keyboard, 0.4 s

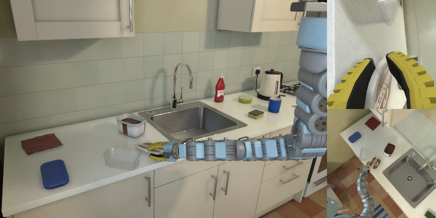R -51 615 1009, -85 29 43, -26 -96 13, 18. Base. Camera 658, 1 37 93, 100 -1 0

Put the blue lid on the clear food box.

> a10 r42 w4 k4 e5 x1
